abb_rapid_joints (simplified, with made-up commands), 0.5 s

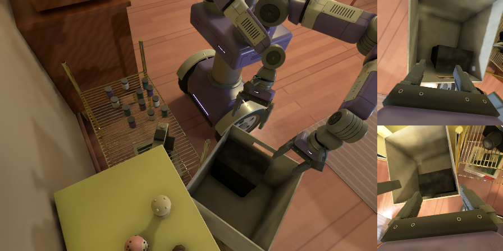R joints -48 88 42 77 83 -57 106, 244 410 642, 37 32 -87, 42 -90 -15, 94. L joints 122 65 81 97 111 -56 -8, 216 599 609, 32 -10 -94, 37 -90 22, 70. Torso joints 9. Camera 676 674 1287, -30 -44 -85, -87 49 6
T_ROB_R: MoveAbsJ [-48.0,88.4,42.2,76.8,82.8,-57.0,105.8], v10, fine, tool0;
T_ROB_R: g_MoveTo 93.6;
T_ROB_L: MoveAbsJ [122.1,65.4,81.4,96.6,110.9,-56.2,-7.6], v10, fine, tool0;
T_ROB_L: g_MoveTo 70.0;
Set_torso [8.6];

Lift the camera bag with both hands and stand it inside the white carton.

Stop;
